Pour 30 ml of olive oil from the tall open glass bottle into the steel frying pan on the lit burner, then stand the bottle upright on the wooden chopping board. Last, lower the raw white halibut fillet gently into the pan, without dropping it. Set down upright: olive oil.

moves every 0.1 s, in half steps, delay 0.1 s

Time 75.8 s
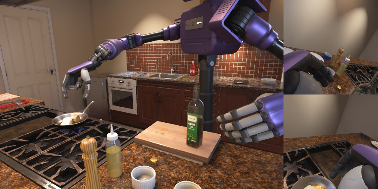C515 R393576552492594467400491497058t526524718i526640720m511576630r483570616l463568604e479493692 L585573431435548559568502573089t526476718i537360719m507360719r478359712l452356691e736550505

R505498502
hold
hold
hold
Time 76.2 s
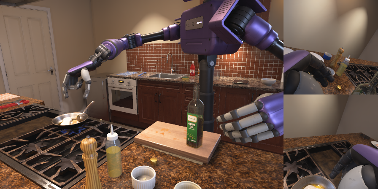C515 R393576552492594467400491497058t526524718i526640720m511576630r483570616l463568604e479494693 L585573431435548559568502573089t526476718i537360719m507360719r478359712l452356691e736550505

hold
hold
hold
hold
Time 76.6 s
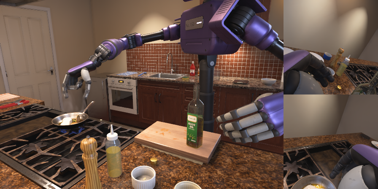C515 R393576552492594467400491497058t526524718i526640720m511576630r483570616l463568604e479494693 L585573431435548559568502573089t526476718i537360719m507360719r478359712l452356691e736550505

hold
hold
hold
hold
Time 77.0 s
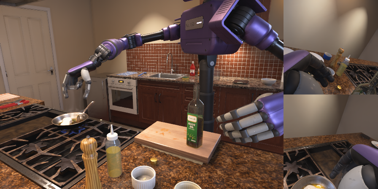C515 R393576552492594467400491497058t526524718i526640720m511576630r483570616l463568604e479494693 L585573431435548559568502573089t526476718i537360719m507360719r478359712l452356691e736550505

hold
hold
hold
hold
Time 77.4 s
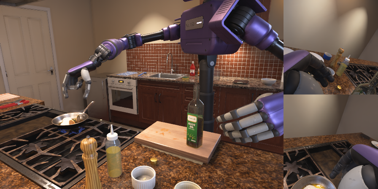C515 R393576552492594467400491497058t526524718i526640720m511576630r483570616l463568604e479494693 L585573431435548559568502573089t526476718i537360719m507360719r478359712l452356691e736550505

hold
hold
hold
hold
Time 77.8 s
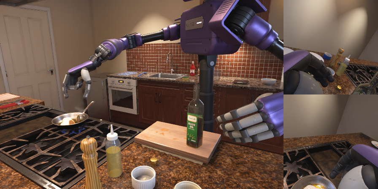C515 R393576552492594467400491497058t526524718i526640720m511576630r483570616l463568604e479494693 L585573431435548559568502573089t526476718i537360719m507360719r478359712l452356691e736550505

hold
hold
hold
hold
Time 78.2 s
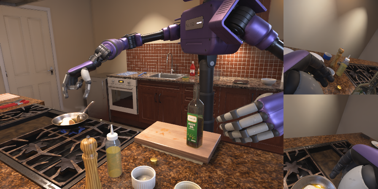C515 R393576552492594467400491497058t526524718i526640720m511576630r483570616l463568604e479494693 L585573431435548559568502573089t526476718i537360719m507360719r478359712l452356691e736550505

hold
hold
hold
hold
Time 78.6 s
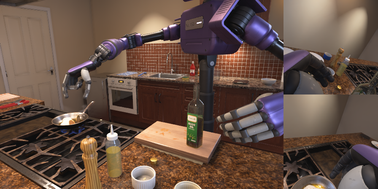C515 R393576552492594467400491497058t526524718i526640720m511576630r483570616l463568604e479494693 L585573431435548559568502573089t526476718i537360719m507360719r478359712l452356691e736550505

hold
hold
hold
hold
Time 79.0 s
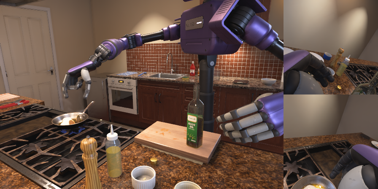C515 R393576552492594467400491497058t526524718i526640720m511576630r483570616l463568604e479494693 L585573431435548559568502573089t526476718i537360719m507360719r478359712l452356691e736550505

hold
hold
hold
hold
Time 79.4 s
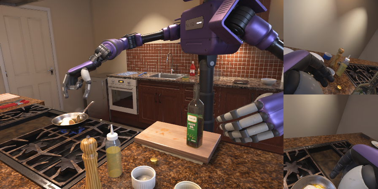C515 R393576552492594467400491497058t526524718i526640720m511576630r483570616l463568604e479494693 L585573431435548559568502573089t526476718i537360719m507360719r478359712l452356691e736550505

hold
hold
hold
hold
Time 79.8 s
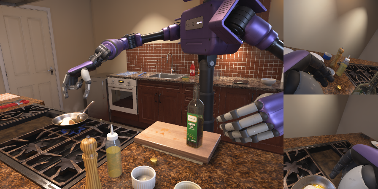C515 R393576552492594467400491497058t526524718i526640720m511576630r483570616l463568604e479494693 L585573431435548559568502573089t526476718i537360719m507360719r478359712l452356691e736550505

hold
hold
hold
hold
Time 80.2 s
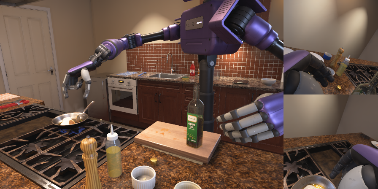C515 R393576552492594467400491497058t526524718i526640720m511576630r483570616l463568604e479494693 L585573431435548559568502573089t526476718i537360719m507360719r478359712l452356691e736550505

hold
hold
hold
hold
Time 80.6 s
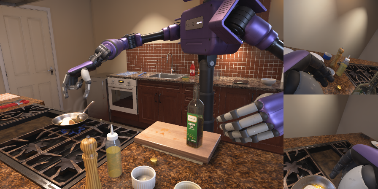C515 R393576552492594467400491497058t526524718i526640720m511576630r483570616l463568604e479494693 L585573431435548559568502573089t526476718i537360719m507360719r478359712l452356691e736550505

hold
hold
hold
hold
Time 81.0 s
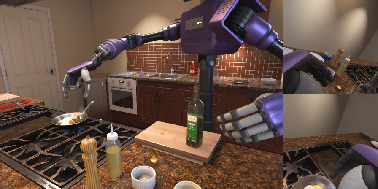C515 R393576552492594467400491497058t526524718i526640720m511576630r483570616l463568604e479494693 L585573431435548559568502573089t526476718i537360719m507360719r478359712l452356691e736550505

hold
hold
hold
hold
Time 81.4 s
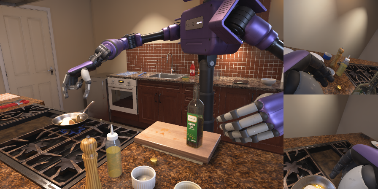C515 R393576552492594467400491497058t526524718i526640720m511576630r483570616l463568604e479494693 L585573431435548559568502573089t526476718i537360719m507360719r478359712l452356691e736550505

hold
hold
hold
hold
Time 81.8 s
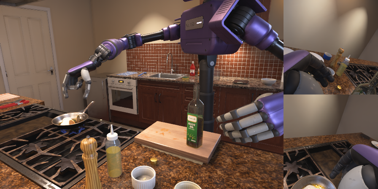C515 R393576552492594467400491497058t526524718i526640720m511576630r483570616l463568604e479494693 L585573431435548559568502573089t526476718i537360719m507360719r478359712l452356691e736550505

hold
hold
hold
hold
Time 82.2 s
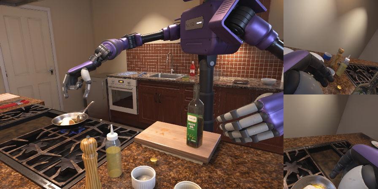C515 R393576552492594467400491497058t526524718i526640720m511576630r483570616l463568604e479494693 L585573431435548559568502573089t526476718i537360719m507360719r478359712l452356691e736550505

hold
hold
hold
hold
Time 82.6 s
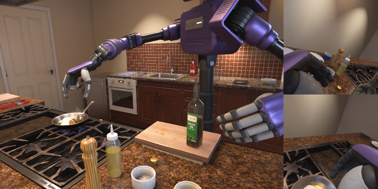C515 R393576552492594467400491497058t526524718i526640720m511576630r483570616l463568604e479494693 L585573431435548559568502573089t526476718i537360719m507360719r478359712l452356691e736550505

hold
hold
hold
hold
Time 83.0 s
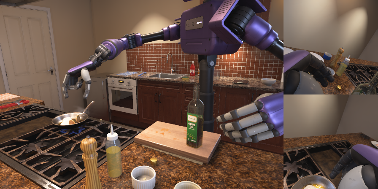C515 R393576552492594467400491497058t526524718i526640720m511576630r483570616l463568604e479494693 L585573431435548559568502573089t526476718i537360719m507360719r478359712l452356691e736550505

hold
hold
hold
hold
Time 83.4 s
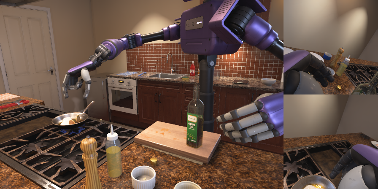C515 R393576552492594467400491497058t526524718i526640720m511576630r483570616l463568604e479494693 L585573431435548559568502573089t526476718i537360719m507360719r478359712l452356691e736550505

hold
hold
hold
hold
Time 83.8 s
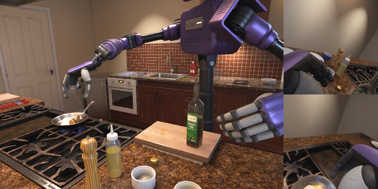C515 R393576552492594467400491497058t526524718i526640720m511576630r483570616l463568604e479494693 L585573431435548559568502573089t526476718i537360719m507360719r478359712l452356691e736550505

done
